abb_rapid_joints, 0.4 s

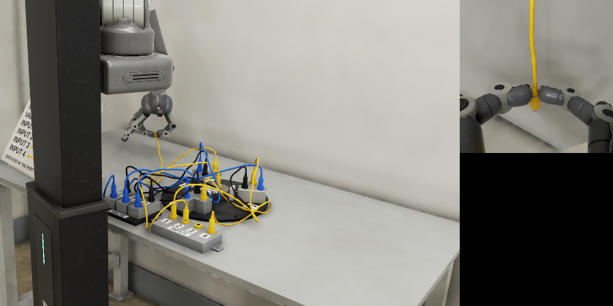R joints -62 64 -16 97 -107 -22 24, 432 459 83, 7 20 -98, -89 45 3, 6, tips 0 -17 157, 30 111 168, 0 12 160, -30 97 175. Torso joints 978. Base. Camera -589 -1224 636, 61 74 -30, 78 -62 6
MoveAbsJ [-62.1,64.1,-16.4,97.0,-106.6,-22.3,24.0], vmax, fine, tool0;
g_MoveTo 6.0;
Set_thumb [0.0,-16.9,157.0];
Set_index [30.3,110.6,167.8];
Set_middle [0.0,12.4,160.1];
Set_ring [-30.3,97.1,175.4];
Set_torso [978.0];
Set_base [0.0,0.0,0.0];

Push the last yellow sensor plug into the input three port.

MoveAbsJ [-72.3,60.1,-32.6,101.8,-113.9,-42.0,65.1], vmax, fine, tool0;
g_MoveTo 0.0;
Set_thumb [0.0,-1.0,147.0];
Set_index [30.3,97.9,175.5];
Set_middle [0.0,-13.7,142.0];
Set_ring [-30.3,94.5,176.6];
Set_base [0.2,0.0,0.0];
